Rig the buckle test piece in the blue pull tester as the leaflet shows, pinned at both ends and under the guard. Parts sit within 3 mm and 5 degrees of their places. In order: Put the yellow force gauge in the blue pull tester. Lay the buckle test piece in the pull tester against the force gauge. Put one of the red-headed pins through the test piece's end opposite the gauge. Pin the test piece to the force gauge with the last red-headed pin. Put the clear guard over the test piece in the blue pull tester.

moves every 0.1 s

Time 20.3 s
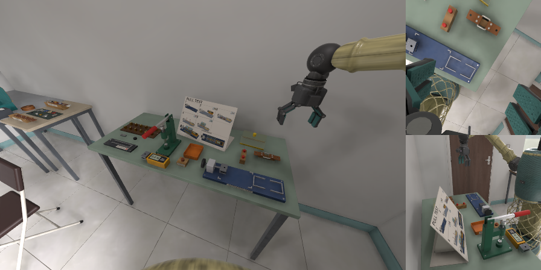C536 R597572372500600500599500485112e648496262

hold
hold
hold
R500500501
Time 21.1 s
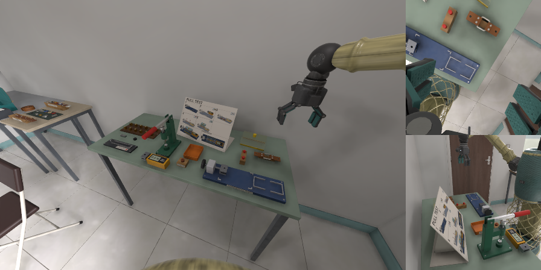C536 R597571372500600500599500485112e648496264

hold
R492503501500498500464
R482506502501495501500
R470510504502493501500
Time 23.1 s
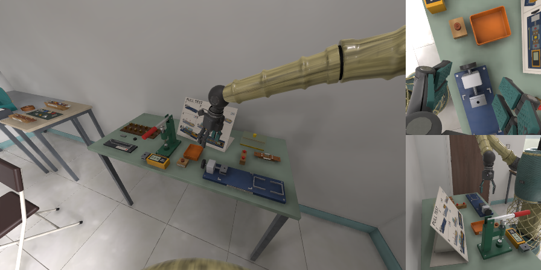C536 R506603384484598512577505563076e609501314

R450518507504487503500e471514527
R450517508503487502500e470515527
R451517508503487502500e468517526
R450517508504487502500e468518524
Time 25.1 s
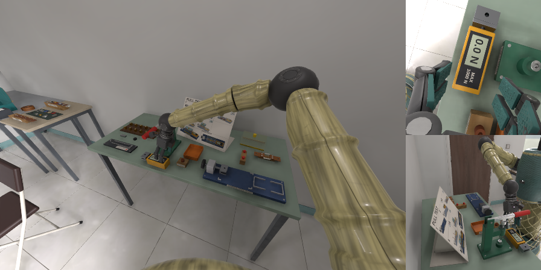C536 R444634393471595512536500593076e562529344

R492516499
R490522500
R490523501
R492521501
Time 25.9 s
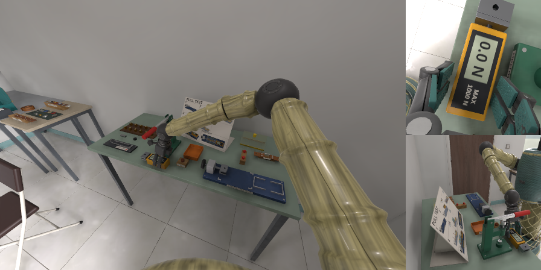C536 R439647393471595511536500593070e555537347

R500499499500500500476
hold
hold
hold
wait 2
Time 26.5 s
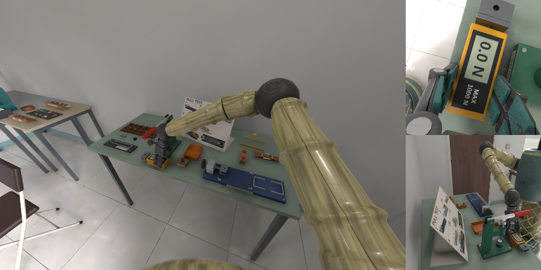C536 R439647393471595511536500593056e555537347

R503493499e506499500
R508484497e513492497
R513471495e518482493
R518460493e524476490
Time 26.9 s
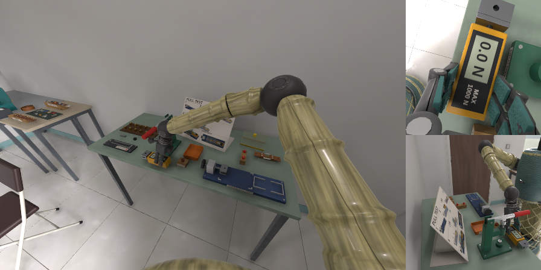C536 R441643392471595511536500593056e559533345

R526457490e531474487
R533460489e537474485
R539467488e541477484
R544475487e544481483
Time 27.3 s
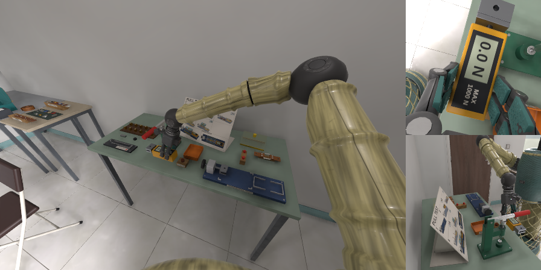C536 R456625387471595511536500593056e575522339

R548485485501500500500e546485482
R550492485e547489482
R551496486501499500500e547493481
R551499486e547496480
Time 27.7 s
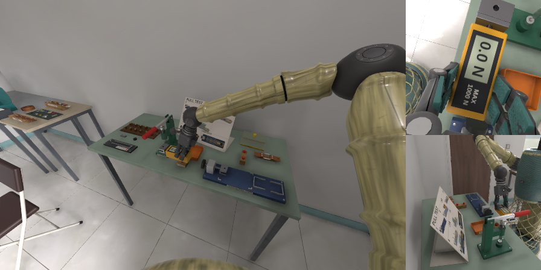C536 R477621381471595513536499593056e595517331

R551500485e546496478
R551500485501500501500e546497476
R551500485e546500474
R551500486501500500500e546502473
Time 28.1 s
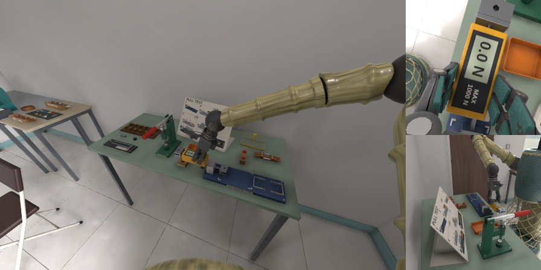C536 R500622375470595514536498593056e615515321

R550500486e545504472
R551500485501500500500e545506469
R551500485e545508466
R551500485e544510465
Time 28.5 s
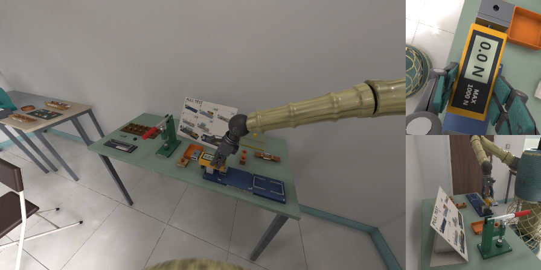C536 R522622368471594515535496593056e635518307

R550500486501500500500e543512463
R550500486
R550500486501499500500
R551500486e541519456
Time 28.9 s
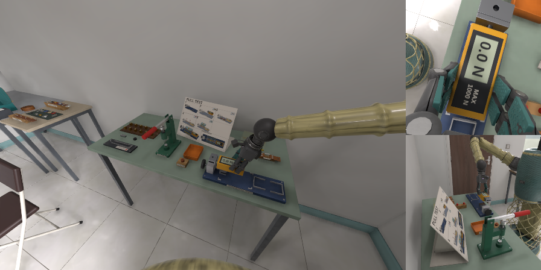C536 R542623363471594516535495594056e654523290

R551500486501500501500
R551501485
R550500485501500500500e532524452
R549500486e530528452
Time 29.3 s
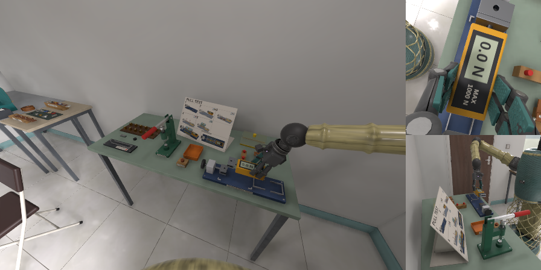C536 R567623356470594517535494594056e670533270

R548503487501500500500
R544507488
R533517490501500500500
R521524494
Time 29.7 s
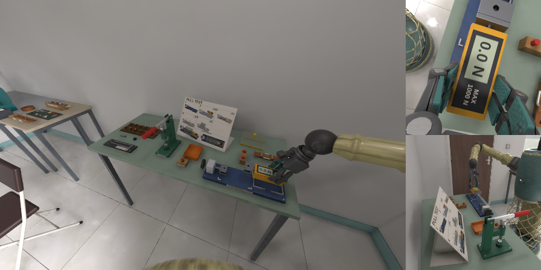C536 R585628351470594518534493594056e679545253

R511523498
R504516499
R500507499
hold
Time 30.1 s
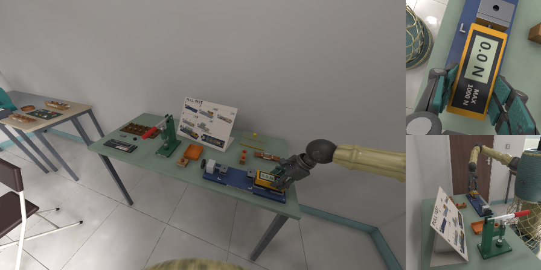C536 R589636350470594518534493594056e680548252

hold
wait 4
R499498500501500501500
hold
hold
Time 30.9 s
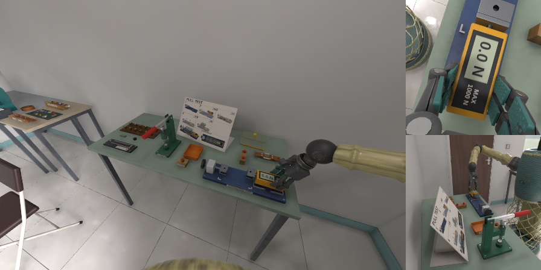C536 R588636350470594519534492594056e680548252

hold
R499500500501500500500
R500503499502500500500
R500504499503500500500e502508497
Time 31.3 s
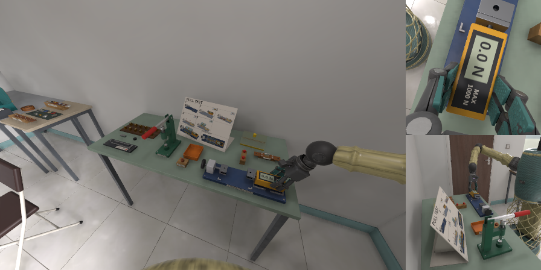C536 R589637350470593520534491594056e681548251

R500503499
R500503500502500500500
R500503499502500500500
R501502499
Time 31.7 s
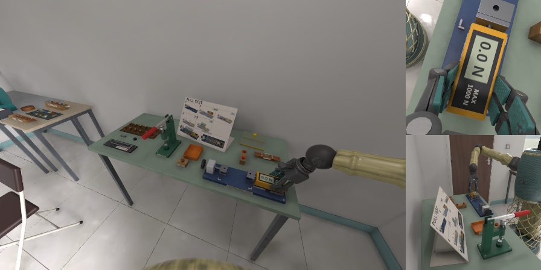C536 R589639350471593523534488593056e681551251

R501500499501500499500
R500500500499500497500
R498500500499500497500
R498500499499500498500
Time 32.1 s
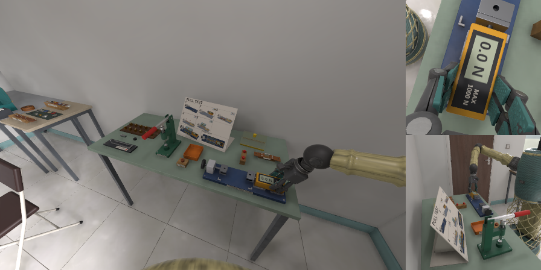C536 R589640350475594522534488593056e681549252

R498500498498500500500
R499501500495500503500
R500502502493500504500
R500503502493500503500
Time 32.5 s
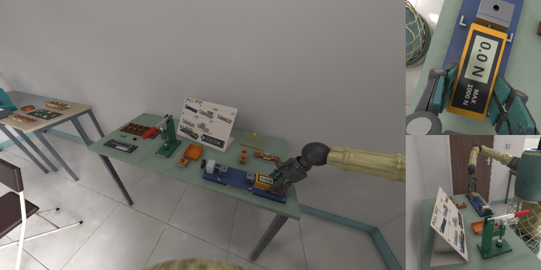C536 R589641351472595515534495594056e679548256

R500502502495500502500
R500501501497500501500
R499499501499500501500
hold
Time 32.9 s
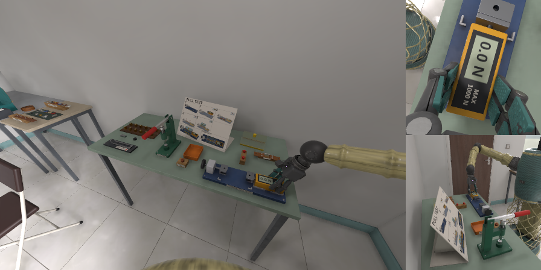C536 R589642351471595510534501594056e679547259

hold
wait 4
R499500500500500500514
hold
hold
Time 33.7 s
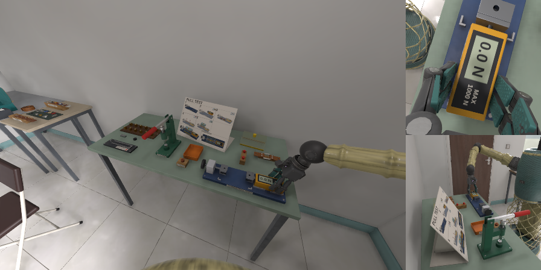C536 R589642352471595510534501594070e678547259

hold
R500499499
R500493499
R500485500
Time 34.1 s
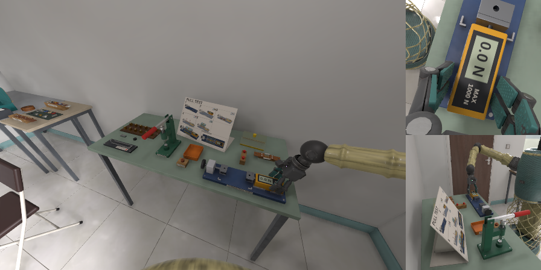C536 R589641351470595510534501594070e679547258

R500476503
R501469507
R503474518499500497500
R507486529498500495500e487483525
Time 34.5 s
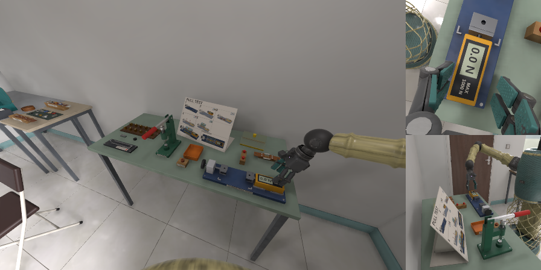C536 R590631354471595510534501594070e677542259

R509496541497500493500e482484538
R512502548497500492496e477483545
R513506551498500492500e474485547
R512507552498500492500e474489546
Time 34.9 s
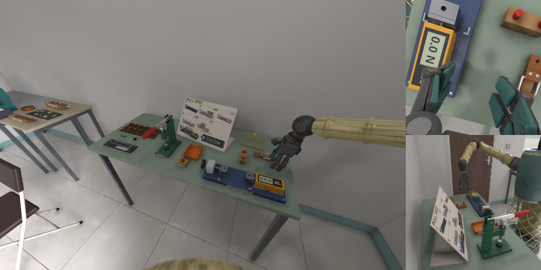C536 R595630375482598505534501594066e667535277

R512509551498501492500e472493546
R513512550498501492500e471497545
R512513547498500492500e472501542
R511513542499500492500e474503538
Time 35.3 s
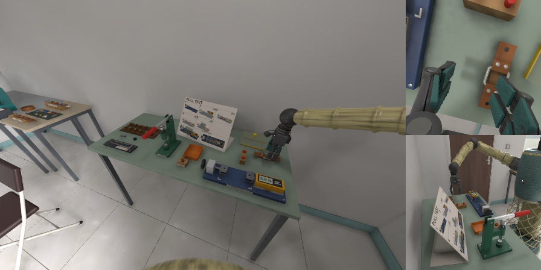C536 R600635397494600501535502594066e655534297

R508510531500500494500e480504528
R505506520500500496500
R503503510
R501501503
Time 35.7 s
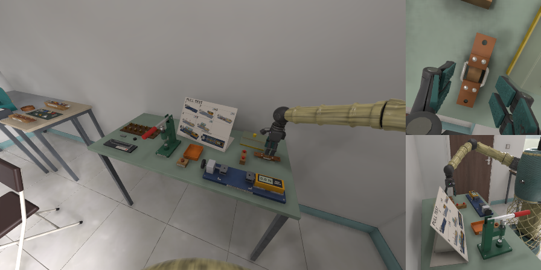C536 R603638407500600499535501594066e648535305

hold
hold
hold
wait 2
R500500499
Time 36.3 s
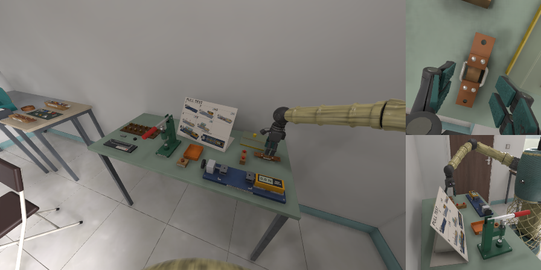C536 R603638407500600500535500594066e648535305

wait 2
R500499500
hold
R500502500500500500495
R499509500
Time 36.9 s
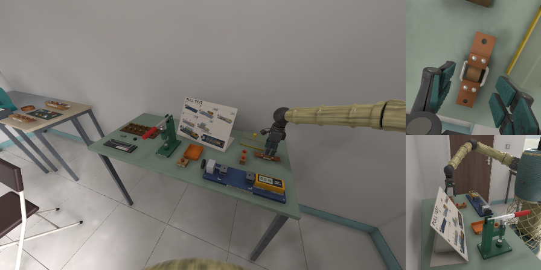C536 R603638407500600500535500594066e649535305

R499517501
R499522501
R500522500e500511506
R500518499e501510504
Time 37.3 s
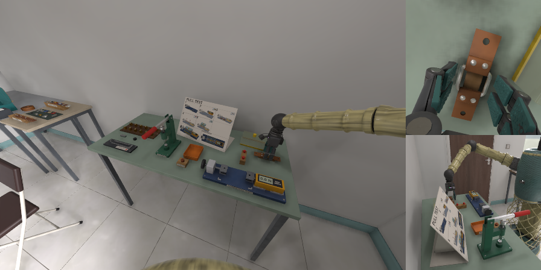C536 R603648407500600500535500594061e648539308

R499512499e500506503
R499505500e500503502
hold
hold
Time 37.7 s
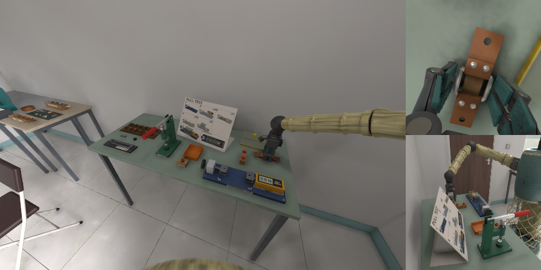C536 R603651408500600500535500594061e648541309

R500500499500500499483
hold
R499499500
hold
hold
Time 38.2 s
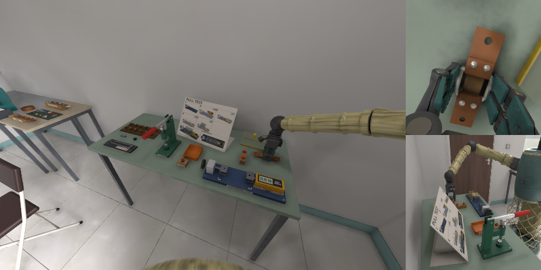C536 R603651407501600500535500594052e648540309

hold
R499491500
R499481500
R497468498
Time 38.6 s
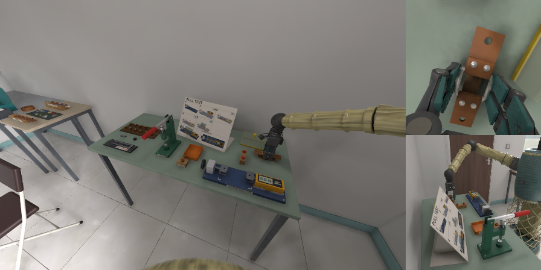C536 R603647407501600500535500594052e648538308

R493461494e503484488
R485462487
R476472480
R467484473
